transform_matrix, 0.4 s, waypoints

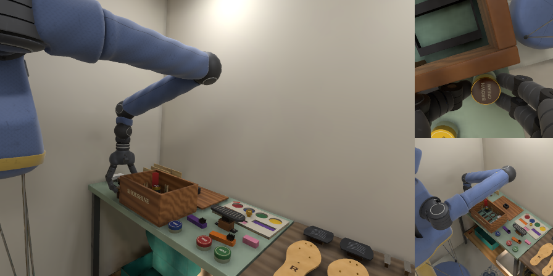R 543 85 52, 0 0 -100, -91 42 0, 31, tips 0 -27 176, 15 26 178, -15 26 178. Base. Camera -38 -796 421, 81 57 -11, 58 -81 7
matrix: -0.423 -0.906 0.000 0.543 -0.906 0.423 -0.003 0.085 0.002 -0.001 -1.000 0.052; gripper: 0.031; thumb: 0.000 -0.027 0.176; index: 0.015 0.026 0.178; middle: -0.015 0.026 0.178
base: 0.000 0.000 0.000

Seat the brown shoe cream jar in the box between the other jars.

matrix: -0.673 -0.739 -0.004 0.553 -0.739 0.673 0.003 0.063 0.000 0.006 -1.000 0.186; gripper: 0.016; thumb: 0.000 -0.020 0.174; index: 0.015 0.020 0.177; middle: -0.015 0.021 0.177
